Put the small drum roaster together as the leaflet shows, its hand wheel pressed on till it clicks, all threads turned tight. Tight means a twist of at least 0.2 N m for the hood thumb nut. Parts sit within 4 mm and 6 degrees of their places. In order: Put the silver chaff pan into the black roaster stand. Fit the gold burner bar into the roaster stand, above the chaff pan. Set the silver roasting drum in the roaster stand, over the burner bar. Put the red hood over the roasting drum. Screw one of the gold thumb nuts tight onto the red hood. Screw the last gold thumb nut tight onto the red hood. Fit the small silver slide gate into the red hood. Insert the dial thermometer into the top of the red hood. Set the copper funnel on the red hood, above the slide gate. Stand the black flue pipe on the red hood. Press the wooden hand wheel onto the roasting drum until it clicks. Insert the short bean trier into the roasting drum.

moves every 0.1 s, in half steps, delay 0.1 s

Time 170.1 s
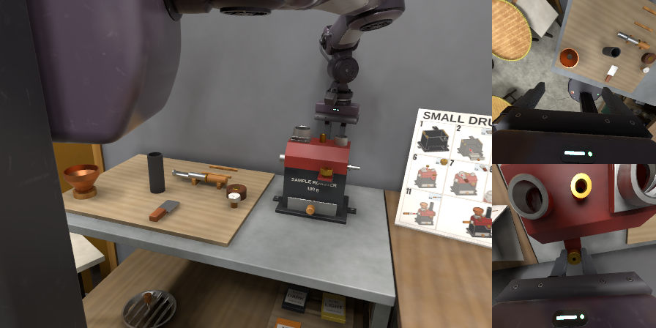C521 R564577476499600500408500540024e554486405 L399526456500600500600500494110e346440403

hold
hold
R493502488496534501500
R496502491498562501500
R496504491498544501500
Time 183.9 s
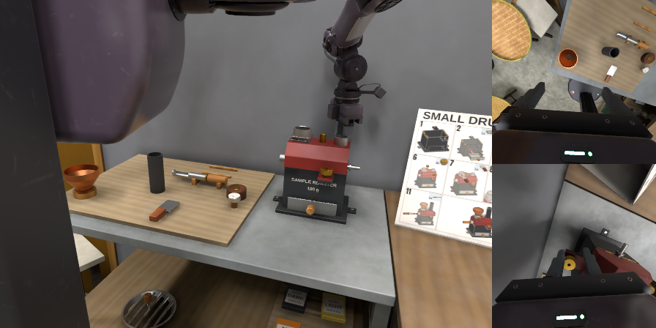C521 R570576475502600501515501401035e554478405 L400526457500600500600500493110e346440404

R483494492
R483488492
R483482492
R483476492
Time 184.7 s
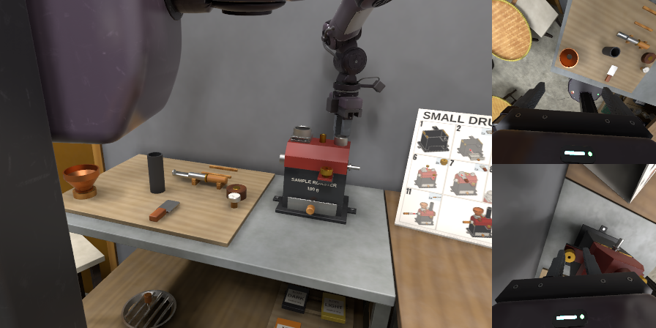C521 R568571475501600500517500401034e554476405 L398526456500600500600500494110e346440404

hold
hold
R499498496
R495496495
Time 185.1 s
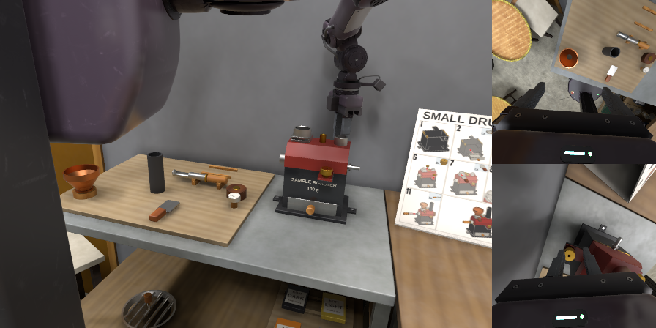C521 R568570475500600499517499401034e553476405 L399526457500600500600500493110e347440404

R485498501
R478502507502500500500
R482506508
R488510506
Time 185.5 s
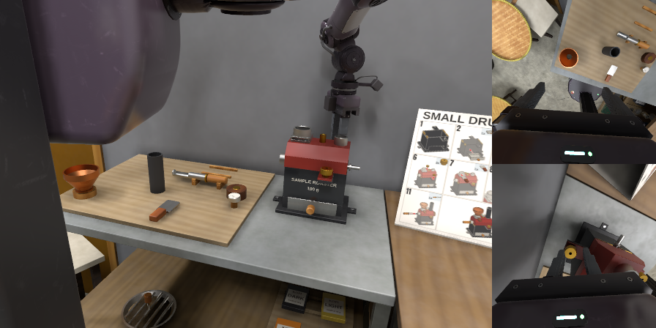C521 R566571476499600500517500401034e553476406 L399526456500600500600500494110e347439404

R494514501
R497518495
R497518495
R499512496
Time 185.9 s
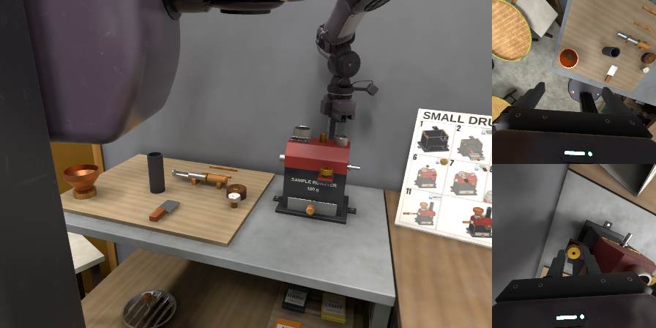C521 R565574477499600500517500401034e552478407 L399526456500600500600500493110e347440404

R499508498
R497504497
R497500497
hold
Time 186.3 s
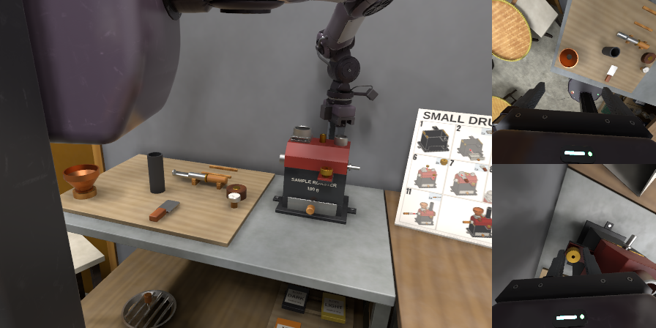C521 R564577477499600500517500401034e551480407 L399526456500600500600500493110e347440404

hold
hold
R499498498500500498487
hold
R499498498500500500500
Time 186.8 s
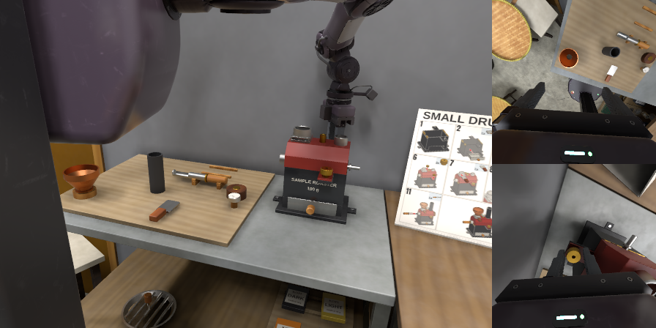C521 R565577477500600500517500401034e551480407 L399526456500600500600500493110e347440404

hold
hold
hold
R497498495500502500500
R497498495500514500493
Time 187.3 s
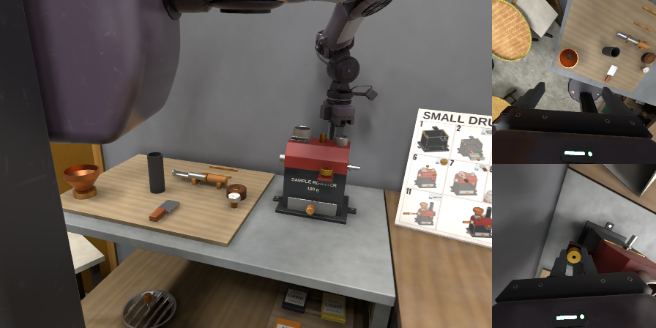C521 R565577477500600500517500401026e551480408 L399526456500600500600500493110e347440404

R497498495500526500500
R499498496500534500504
R499498496500536500500
R499498496500542500500
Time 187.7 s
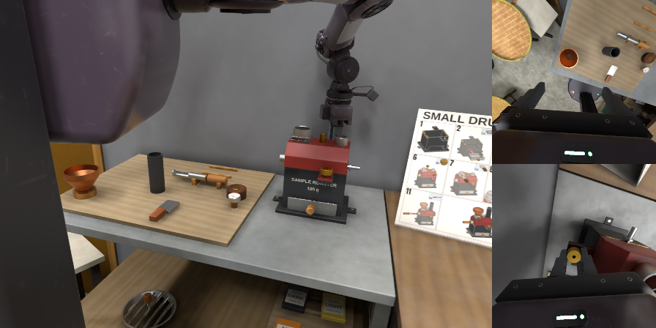C521 R565577477500600500500500400025e551481408 L399526456500600500600500493110e347440404

R497498495500548500500
R497498497500498500500
hold
R497498497500490500504
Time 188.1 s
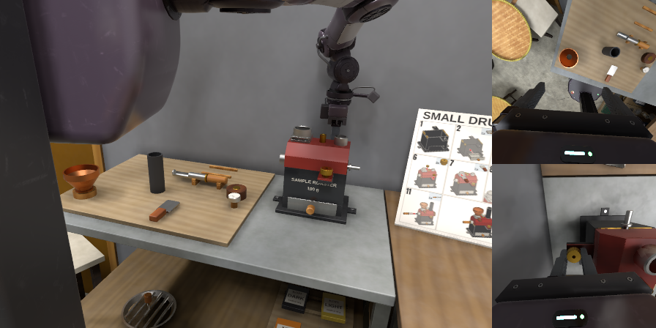C521 R565577477500600500481500402025e551482407 L399526456500600500600500493110e347440404

hold
hold
R497498495500524500500
R497498495500552500500
R499498498500572500500
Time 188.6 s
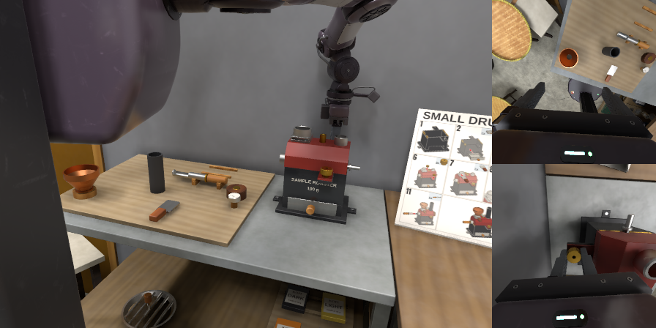C521 R565577477500600500478500402025e551482407 L399526456500600500600500493110e347440404

R499498496500582500500
R499498498500584500500
R499498496500584500490
R499498498500578498500
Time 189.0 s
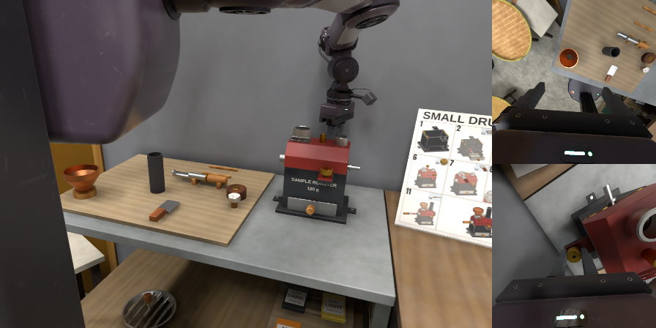C521 R565577477500600500428500430026e551485407 L399526456500600500600500493110e347440404

R499498496500566498494
R499498498500538500500
R499498496500514500493
R499498498500504500504
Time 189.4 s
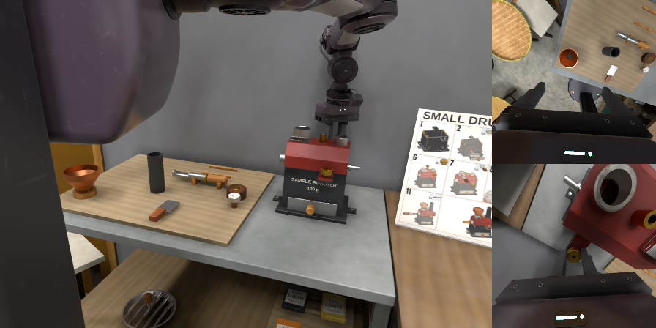C521 R564577477500600500405500469026e551487407 L399526456500600500600500493110e347440404

hold
hold
hold
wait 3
R499498498502520500500
